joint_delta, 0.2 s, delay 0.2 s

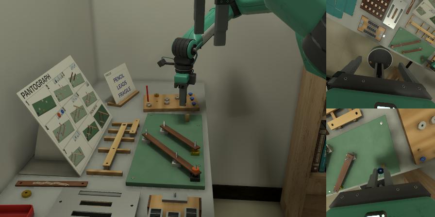R joints 33 81 -60 121 -112 72 -110, 399 -427 882, 0 -1 -100, -46 -89 1, 18. L joints 91 26 -65 108 100 -114 85, 493 73 1237, 0 0 -100, 0 -100 0, 110. Torso joints 718. Base. Camera 723 699 1361, -20 -90 -40, -98 21 0

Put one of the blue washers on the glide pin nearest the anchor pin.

R545349503506451622600482 B500500500
